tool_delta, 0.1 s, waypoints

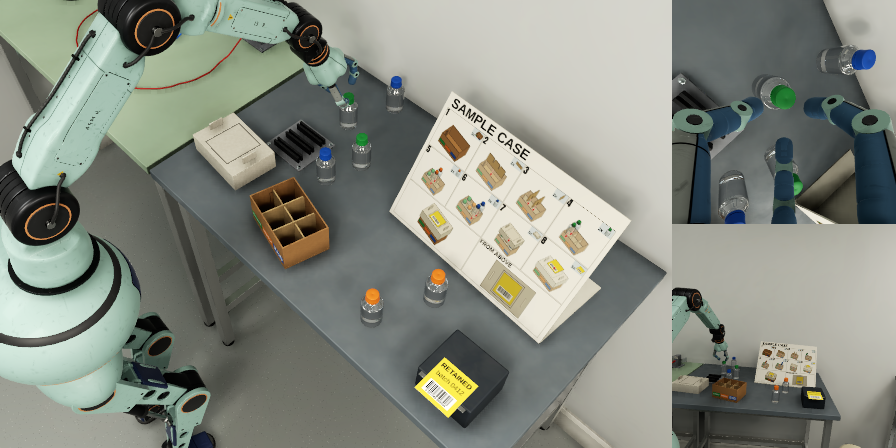R -1 1088 1186, 34 90 28, 89 -21 -40, 42, tips 0 -29 147, 25 14 146, -25 15 147. Base. Camera 1217, -1 80 60, 100 1 0

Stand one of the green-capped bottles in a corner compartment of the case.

R501500500500501500499t500500500i500500500m501500500 B500500500
